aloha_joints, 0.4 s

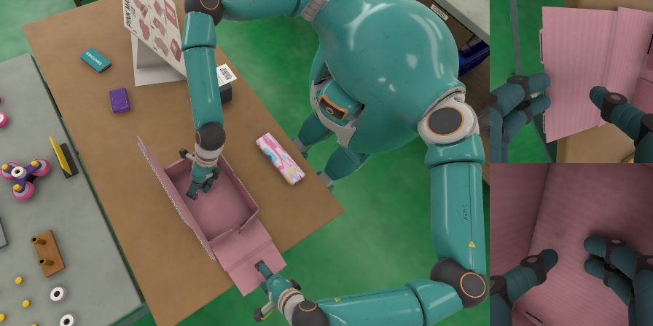R joints 117 39 -109 89 -95 46 54, 575 -23 824, 31 14 -94, -85 -42 -34, 23, tips 0 -21 146, 12 19 146, -12 19 146. L joints 69 70 -53 80 -69 71 -71, 545 276 831, 2 -50 -86, 2 -86 50, 36, tips 0 26 146, 12 -27 147, -12 -27 147. Torso joints 432. Base. Camera 653 271 1678, -26 -32 -91, -84 54 5
[1.213, 1.223, -0.929, 1.396, -1.213, 1.234, -1.236, 0.29, 0.000, 0.026, 0.146, 0.012, -0.027, 0.147, -0.012, -0.027, 0.147, 2.035, 0.679, -1.907, 1.555, -1.656, 0.800, 0.940, 0.19, 0.000, -0.021, 0.146, 0.012, 0.019, 0.146, -0.012, 0.019, 0.146, 0.432, 0.000, 0.000, 0.000]

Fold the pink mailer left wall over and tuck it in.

[1.269, 1.228, -0.956, 1.437, -1.244, 1.249, -1.164, 0.16, 0.000, 0.025, 0.146, 0.012, -0.016, 0.144, -0.012, -0.016, 0.144, 2.018, 0.667, -1.918, 1.545, -1.678, 0.782, 0.955, 0.30, 0.000, -0.021, 0.146, 0.012, 0.032, 0.150, -0.012, 0.035, 0.150, 0.431, 0.000, 0.000, 0.000]
